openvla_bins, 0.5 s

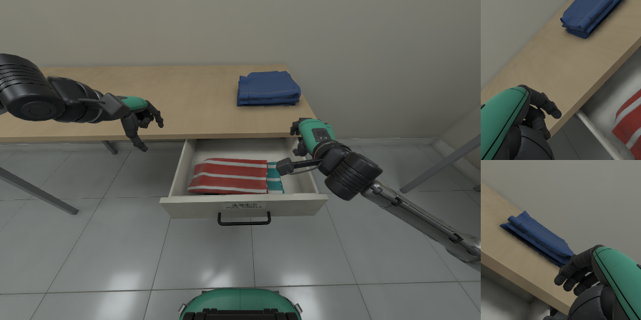R 161 -54 467, -2 12 99, -1 -99 12, 40, tips 15 19 124, 21 74 126, 4 74 125, -12 75 122, -27 77 109. L -233 -67 423, 3 55 83, -23 82 -53, 47, tips 15 -5 125, 15 -89 126, 6 -44 74, -10 -40 66, -21 -39 59. Base. Head 0 35. Camera 1196, 0 -66 -75

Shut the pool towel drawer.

128 128 128 128 128 128 106 128 128 128 128 128 128 128 128 128 128 128 128 128 128 128 128 128 128 128 128 128 123 128 128 128 128 128 128 128 128 128 128 128 128 128 128 128 73 184 128 128 128
